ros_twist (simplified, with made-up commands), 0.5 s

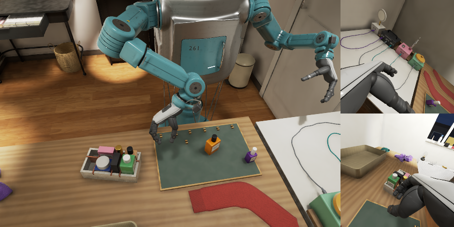R 515 -227 150, 41 -1 -91, -12 -99 -4, 28, tips 15 25 125, 21 68 126, 4 68 125. L 403 401 208, 43 -81 -41, -68 -59 44, 96, tips 15 12 123, 21 -106 124, 4 -106 125. Base. Camera 983 -286 802, -67 11 -74, 16 99 0

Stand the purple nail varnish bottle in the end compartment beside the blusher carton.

right_twist: {linear: {x: 0.025, y: 0.168, z: -0.007}, angular: {x: -0.02, y: -0.05, z: 0.69}}
right_gripper: {position: 0.028}
right_thumb: {thumb_x: 0.000, thumb_y: 0.000, thumb_z: 0.000}
right_index: {index_x: 0.000, index_y: 0.000, index_z: 0.000}
right_middle: {middle_x: 0.000, middle_y: 0.000, middle_z: 0.000}
left_twist: {linear: {x: 0.000, y: 0.000, z: 0.000}, angular: {x: 0.00, y: 0.00, z: 0.00}}
left_gripper: {position: 0.096}
left_thumb: {thumb_x: 0.000, thumb_y: 0.000, thumb_z: 0.000}
left_index: {index_x: 0.000, index_y: 0.000, index_z: 0.000}
left_middle: {middle_x: 0.000, middle_y: 0.000, middle_z: 0.000}
cmd_vel: {linear: {x: 0.000, y: 0.000}, angular: {z: 0.000}}
